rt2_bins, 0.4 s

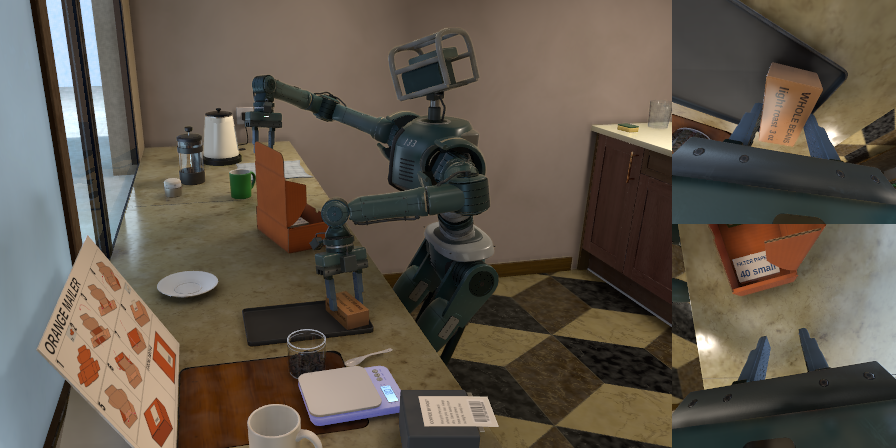R 524 -228 229, 7 24 -97, 96 26 13, 40. L 417 520 42, -7 24 -97, -96 -27 0, 56. Base. Camera 704 1746 692, -20 -92 -34, -98 21 0

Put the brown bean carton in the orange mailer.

0 128 128 128 128 128 128 162 128 124 148 128 128 128 127 128 128 128
